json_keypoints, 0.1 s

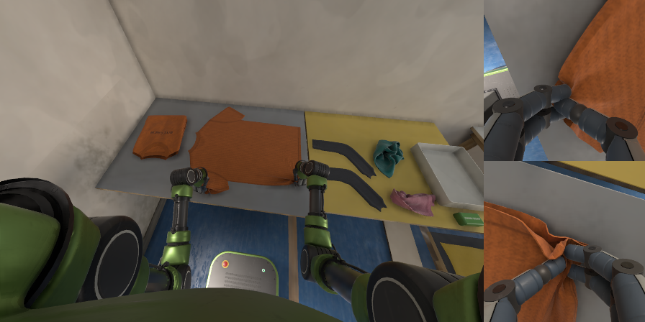R 572 -226 17, -1 -1 -100, -94 -35 1, 0, tips 0 -7 142, 12 8 144, -12 9 144. L 449 258 41, -1 1 -100, 94 -34 -1, 0, tips 0 -2 139, 12 -2 143, -12 -2 143. Base. Head 8 56. Camera 104 10 853, 55 8 -83, 14 -99 0
{"right": {"points": [572.9, -224.7, 136.8, 581.2, -222.4, 16.7, 562.4, -229.4, 17.0], "thumb": [0.0, -7.3, 142.1], "index": [11.5, 8.4, 144.3], "middle": [-11.5, 8.6, 144.2]}, "left": {"points": [450.2, 257.2, 160.9, 458.0, 254.5, 40.8, 439.2, 261.3, 41.1], "thumb": [0.0, -1.7, 139.3], "index": [11.5, -1.9, 143.1], "middle": [-11.5, -1.8, 143.1]}, "base": [0.0, 0.0, 0.000], "head": [0.141, 0.978]}

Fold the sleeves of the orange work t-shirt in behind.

{"right": {"points": [561.0, -225.4, 141.8, 569.3, -223.1, 21.7, 550.6, -230.1, 21.9], "thumb": [0.0, 15.6, 128.2], "index": [11.5, -10.1, 135.3], "middle": [-11.5, -10.1, 135.3]}, "left": {"points": [437.3, 257.2, 166.9, 445.1, 254.6, 46.8, 426.3, 261.4, 47.1], "thumb": [0.0, -18.4, 127.7], "index": [11.5, 13.9, 134.1], "middle": [-11.5, 14.1, 134.3]}, "base": [-0.1, 0.1, 0.000]}
